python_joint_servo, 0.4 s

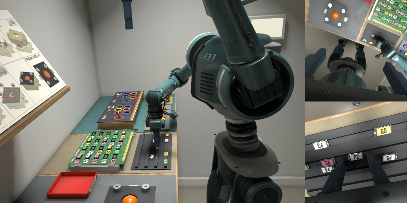R joints 23 59 -55 133 -130 91 72, 279 -223 909, 1 0 -100, 14 99 1, 43. L joints 157 4 -117 69 -23 103 -125, 353 0 1438, 0 0 -100, 0 -100 0, 110. Torso joints 506. Base. Camera 339 830 1482, -5 -94 -34, -100 7 -7
right.servo_j([0.402, 1.023, -0.959, 2.317, -2.264, 1.582, 1.248])
right.gripper.move(0.043)
left.servo_j([2.732, 0.070, -2.040, 1.196, -0.405, 1.792, -2.176])
left.gripper.move(0.110)
torso.move(0.506)
base.move(0.000, 0.000, 0.000)

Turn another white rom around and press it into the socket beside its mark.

right.servo_j([0.390, 1.013, -0.972, 2.289, -2.281, 1.564, 1.239])
